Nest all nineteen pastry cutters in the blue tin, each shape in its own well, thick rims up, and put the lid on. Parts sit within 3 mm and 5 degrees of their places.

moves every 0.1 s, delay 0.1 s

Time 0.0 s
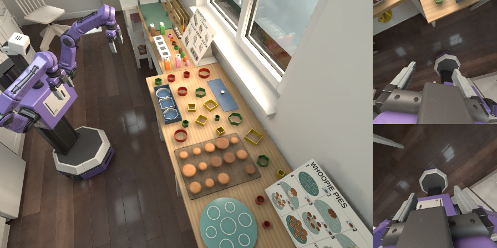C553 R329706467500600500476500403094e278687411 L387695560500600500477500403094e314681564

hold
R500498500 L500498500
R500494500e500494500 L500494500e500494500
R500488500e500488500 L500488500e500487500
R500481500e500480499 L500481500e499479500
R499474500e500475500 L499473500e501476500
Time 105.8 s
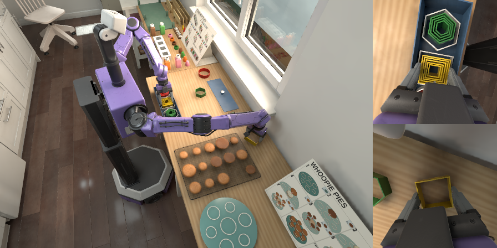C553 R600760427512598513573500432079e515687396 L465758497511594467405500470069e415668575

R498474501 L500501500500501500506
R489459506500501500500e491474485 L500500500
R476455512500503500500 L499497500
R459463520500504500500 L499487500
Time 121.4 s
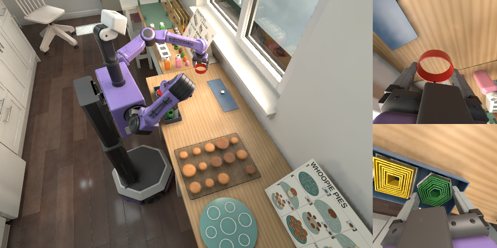C553 R473753473500600500574500433085e493645411 L523743569507597521403501525088e437676564

R545472525504502497500e505504487 L456500469500474501500
R556485531505502496460e510510497 L456501469500474501500
R563495534505502495460e514515506 L456501469499474501500
R565499535505503494461e514516512 L456501469499475502500
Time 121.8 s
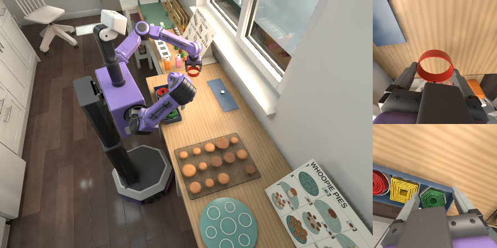C553 R490746482504600505572500431052e495647408 L509743558501597523400501496088e430667566

R566499535505503494500e514516515 L456500469499475501500
R565500535505503494500e513517517 L456500469499475501500
R565500535506503494500e513519518 L456500468500474501500
R565500535506503494500e513521520 L457501468500474501500
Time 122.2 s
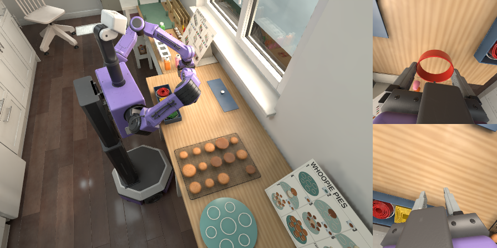C553 R511746494510599510570500428044e500653414 L494743549494598521405501468088e424660565

R566499536506503494500e512522521 L457500468500474501500
R565499536506502494500e511524524 L457500468499475501500
R565500536506502493500e510527526 L456500468499475501500
R565500536506502493500e509529528 L456500469499475501500
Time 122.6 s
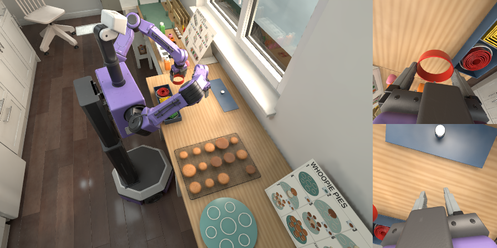C553 R533746505516597515568500427044e504661421 L480743538488598518418501443088e419653562

R565500536506503493500e507532531 L457500468500474501500
R564501535506503493500e505535534 L457500468500474501500
R560508533505503494500e502541536 L458501468500475501500
R554517529504502494500e499545536 L460502470499476501500
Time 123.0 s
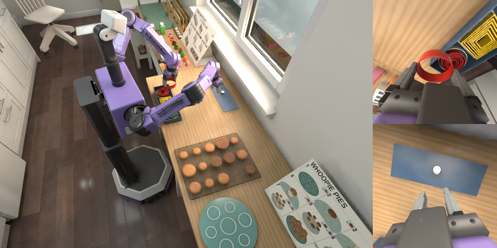C553 R554746516523595520565500424044e506673432 L466743528484598514438501422088e414647559

R537524521 L468507476499481501500
R520526512502501497500 L477511483499486501500
R507519505 L487510491
hold
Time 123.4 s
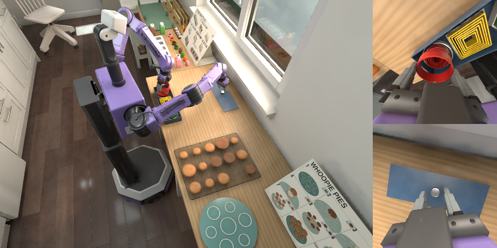C553 R563754521526594522564500423044e506684440 L457746522480598510453500412088e413644556

R500503501501500499500
hold
hold
hold
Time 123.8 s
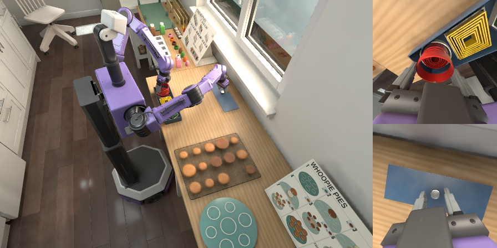C553 R563754522527594522564500423044e506684439 L457747521480598510454500411088e413644556

R499511500 L501509499
R498520500 L501518499
R498520500 L501527500
R500511501500500500470 L501529500
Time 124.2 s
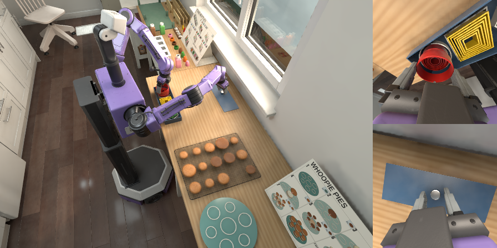C553 R563759522527594522564500423044e506686440 L457751521480597510454500411088e416645556

L501525500
L500518499e511508502
L500510500
hold
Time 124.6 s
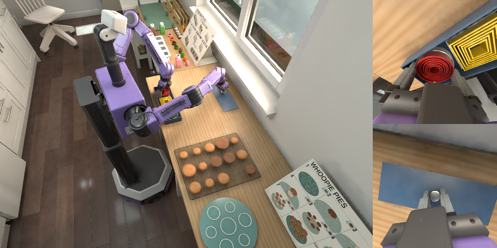C553 R563760522527594522564500423027e506686440 L457758521480597510454500411088e421648556

hold
hold
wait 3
R499498499
hold
